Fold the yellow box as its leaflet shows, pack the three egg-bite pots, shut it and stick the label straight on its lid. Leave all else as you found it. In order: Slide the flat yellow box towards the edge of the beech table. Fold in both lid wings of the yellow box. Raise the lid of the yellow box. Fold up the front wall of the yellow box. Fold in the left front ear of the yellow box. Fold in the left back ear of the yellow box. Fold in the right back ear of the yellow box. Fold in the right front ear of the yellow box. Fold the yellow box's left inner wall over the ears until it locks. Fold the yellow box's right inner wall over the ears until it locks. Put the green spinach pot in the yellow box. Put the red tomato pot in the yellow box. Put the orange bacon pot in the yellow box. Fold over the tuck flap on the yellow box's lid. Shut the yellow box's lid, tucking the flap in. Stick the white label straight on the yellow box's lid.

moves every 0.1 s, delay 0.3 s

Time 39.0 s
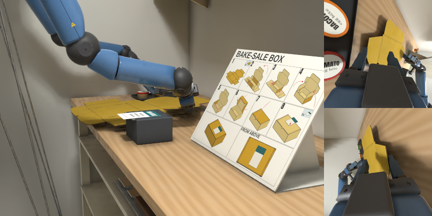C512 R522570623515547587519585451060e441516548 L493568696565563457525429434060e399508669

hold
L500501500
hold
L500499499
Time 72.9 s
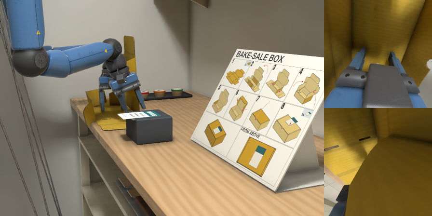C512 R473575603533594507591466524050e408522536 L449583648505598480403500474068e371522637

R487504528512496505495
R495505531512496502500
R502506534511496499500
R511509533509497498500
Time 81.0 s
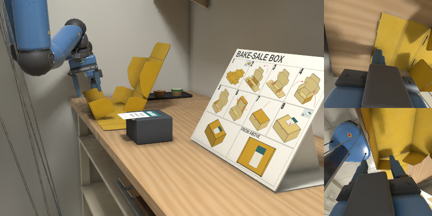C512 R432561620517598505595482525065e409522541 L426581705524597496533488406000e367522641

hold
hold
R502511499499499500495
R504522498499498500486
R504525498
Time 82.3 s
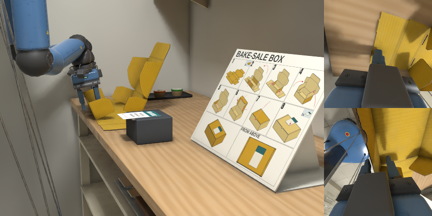C512 R433574620517598504595483527046e409523539 L426581704524597496533488406000e367522640

R500500500500500500460
hold
R500500500500500500461
hold
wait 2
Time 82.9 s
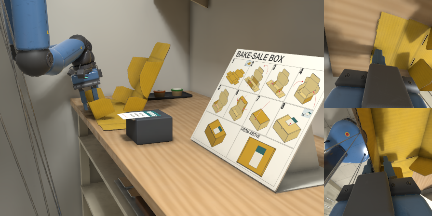C512 R433574620517598504595483527025e409523539 L426581704524597496533488406000e367522640

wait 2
L500499500
hold
R500500499
R503500497500498500500
R507500494
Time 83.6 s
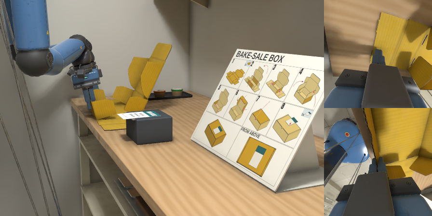C512 R434574620517598504595482527007e409523539 L426580704524597496533488406000e367522640

R510500491500497500500
R512500489500497500500
R513501488500497500500
R513501489500497500500
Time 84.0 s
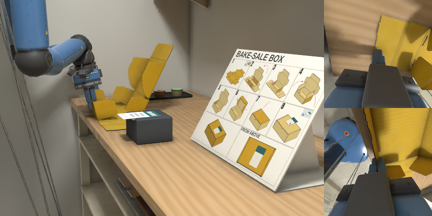C512 R435574618517598505594482529007e409523538 L426580704524597496533488406000e367522640

R511501491500497500500
R508501493500498500500
R505501496
hold
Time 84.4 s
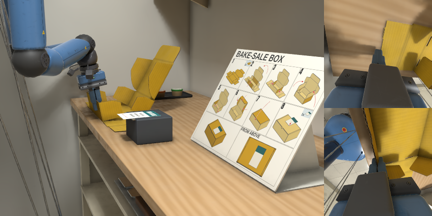C512 R441574613516599505592483534007e408523534 L426580704524597496533488406000e367522640

hold
hold
R503493500500499506500 L497500501500499501500
R505486500498499512500 L495500501499499500500
R506483502498500514500 L499500496495500498500
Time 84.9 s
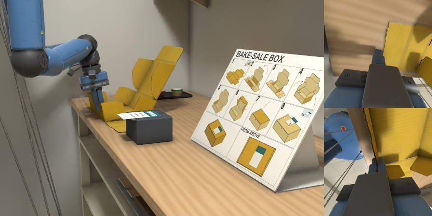C512 R442574612516599506592483535006e407523533 L426580704524597496533488406000e367522640

R506484502498499513500 L504501490491501497500
R504490501499499508500 L505502487490502496500
R501497500500500502500 L505502487491503496500
R498507500500500498500 L504497490493502497500
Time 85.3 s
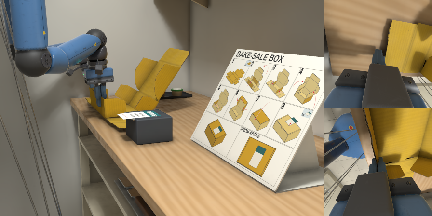C512 R444569612502600504593497536007e409523538 L425580704525597493533485407000e367522641

R496513502501500496500 L502493493496501498500
R496517502501500495500 L501492495498500498500
R497517502501500495500 L501492496498500498500
R497514501500500496500 L503489495497501498500
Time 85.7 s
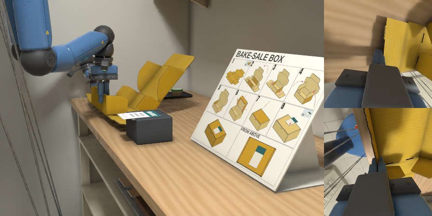C512 R445568612496600501593503537007e411522541 L427581699529593480529471409000e368522643

R498510501499500497500 L505485494497501497510
R498509501499499498500 L507484494496501496508
L508484495495501496520
L510484495494502496500
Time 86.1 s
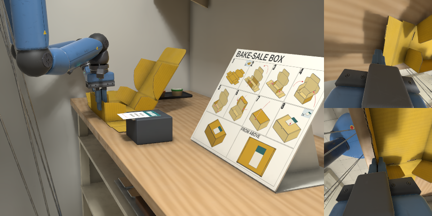C512 R444574612503600503593496536007e409522538 L427576697532592476527467410000e368522643

R500509501 L511484495493502496532
L512483493491503496500
L513484489490503496540
L516488483489503495535
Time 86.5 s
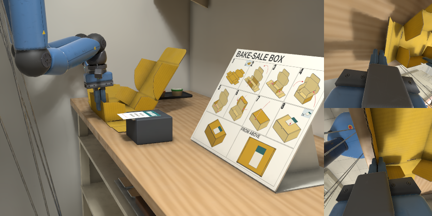C512 R443574612505600502593494536007e409523538 L430569694537588469523459412006e368522644

L519491479488503495532
L519496474488503496500
L518500470490503496505
L517502466493503494500
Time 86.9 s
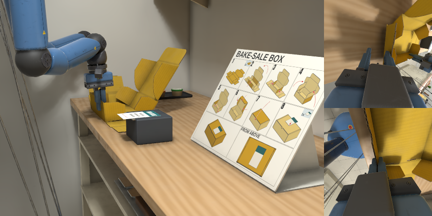C512 R443574612505600502593494536007e409523538 L435562689540580456517446418047e371521647

L517503464495502493500
L516504465500500494500
L513505468504499496500
L509505478507498498500
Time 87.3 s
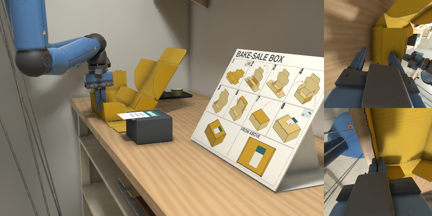C512 R443574612505600502593494536007e409523538 L443561675543569443509433426066e371522645

R500509501499499500538 L505505490508497500500
L502504498
hold
hold
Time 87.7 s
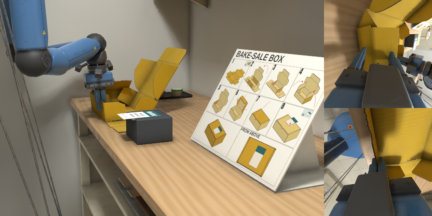C512 R443574612505600502593494536007e409523538 L448563662548569446505436423066e365523636

hold
hold
hold
hold
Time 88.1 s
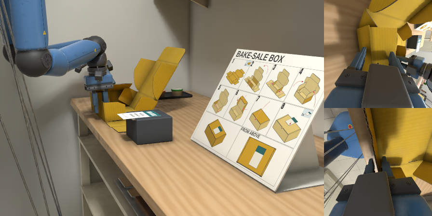C512 R443577612505600502593495537032e409523538 L448563661549571449506439421067e363523635

R500500500
L500501501501500500500
hold
R500496500501500499500
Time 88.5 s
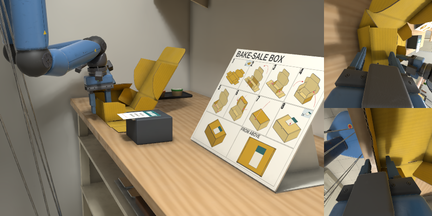C512 R443576612505600502593495537045e409523538 L448563661549571449506439421066e363523635

R500490499501500498500
R502481497502500496500
R505474495502500494500
R506471493503500493500
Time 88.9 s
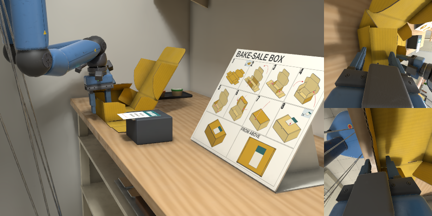C512 R443576612506600502593494537045e409523538 L448563661549571449506439421067e363523635

R509472494503500492500
R522481499504500488500
R536490504506500484500
R542495506507500483500
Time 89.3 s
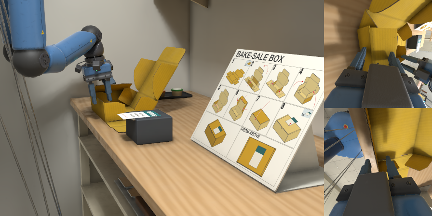C512 R445565610514599506592485537045e407523534 L448563661549571449506439421067e363523635

R543496507507500483460
R543496507507500482460
R543496506508500482460
R543496506508500482500
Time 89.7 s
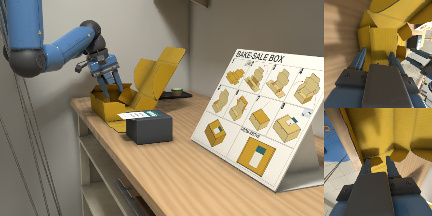C512 R458559611534593513586463535045e406522532 L448563661549571449506439421067e363523635

R542496506507500483460
R534496505506500486500
R524497504504500489500
R512499502502500494500
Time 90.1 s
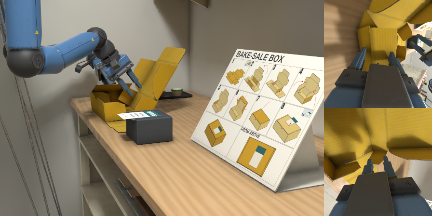C512 R477558613557579522573438529025e405522531 L448563661549571449506439421067e363523635

R504500501
hold
hold
hold
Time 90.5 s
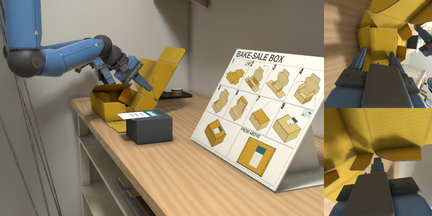C512 R488556615569567527562426525000e405522532 L448563661549571449506439421067e363523635

hold
R502508498501500500500
R504515498
R501515499
R495510501
R488506502
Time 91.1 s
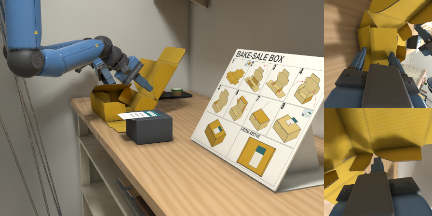C512 R488558615569567527562426525000e405522531 L448563661549571449506439421067e363523635

R483503502
R481506500
R482508499
R486509498
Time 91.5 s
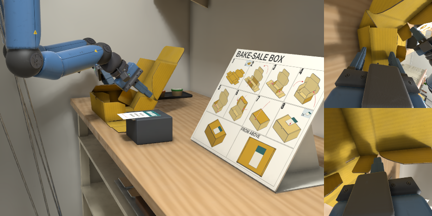C512 R487562615569566528562425524000e405522530 L448563661549571449506439421067e363523635

R490508498
R495506499500500501500
hold
hold
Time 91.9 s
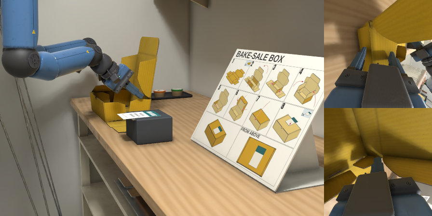C512 R479564615570566527562425524000e404522527 L448563661549571449506439421066e363523635

hold
hold
hold
hold
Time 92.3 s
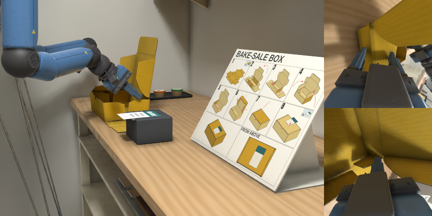C512 R478564615570566528561425524000e403522526 L448563661549571449506439421067e363523635

L501501500501500500497
R496507498 L504503498504499501500
R494509497 L506506495509497501495
R493510496499501502500 L505509496512495501500
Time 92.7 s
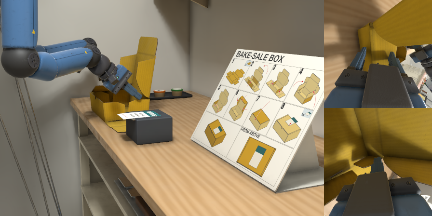C512 R478564615570566528561425524000e403522526 L448563661549571450506439421067e363523635

R494511496 L502510498514494501496
L502510500515493501500
R499508498 L502511500516493500491
L502511502516493500500
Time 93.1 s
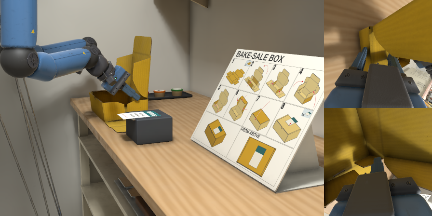C512 R476565614570566527561424523000e403522525 L450566660550577460510449415062e360522632

R499508498 L502512501514493500490
L501515503514493502500
L501518502513492504492
L500519503513492505494
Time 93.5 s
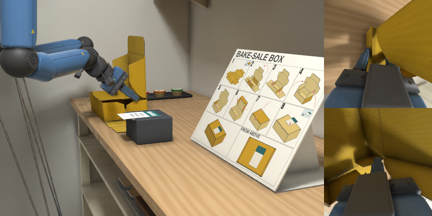C512 R475565614571565527561424523000e403522525 L450569661553584485520471406049e352522628

L499519501512492505493
L500512502508494503494
L500506503503497502490
L499504504502499502490
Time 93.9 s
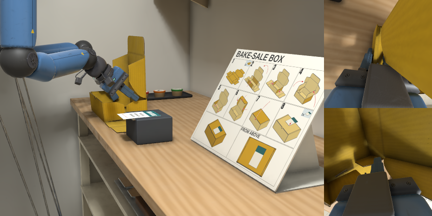C512 R475565614571565527561424523000e403522525 L450575662549586510532493405033e347521628

L499502504502499501476
L499501504502498501500
L499502505503498501490
L499502506503498502490
